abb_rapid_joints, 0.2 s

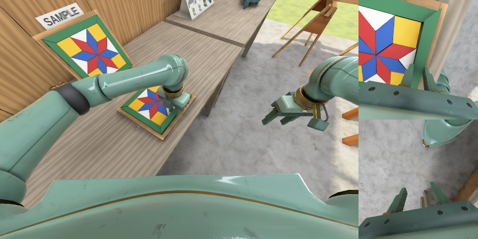R joints 28 79 -26 131 117 -115 -96, 342 -364 87, -1 0 -100, 2 100 0, 60. L joints 73 14 -77 101 111 -124 90, 421 13 49, 0 0 -100, -57 -82 0, 24. Torso joints 314. Base. Camera 141 -2 482, 48 -1 -88, -2 -100 0
T_ROB_R: MoveAbsJ [28.4,79.2,-25.6,131.0,117.4,-114.7,-95.9], vmax, fine, tool0;
T_ROB_R: g_MoveTo 59.8;
T_ROB_L: MoveAbsJ [73.2,14.3,-77.5,100.8,110.6,-124.2,90.5], vmax, fine, tool0;
T_ROB_L: g_MoveTo 24.4;
Set_torso [314.3];
Set_base [0.0,0.0,0.0];

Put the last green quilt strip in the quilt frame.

T_ROB_L: MoveAbsJ [72.2,14.7,-77.5,100.7,109.3,-123.7,89.6], vmax, fine, tool0;
T_ROB_L: g_MoveTo 0.0;
Set_base [-0.1,0.2,0.0];
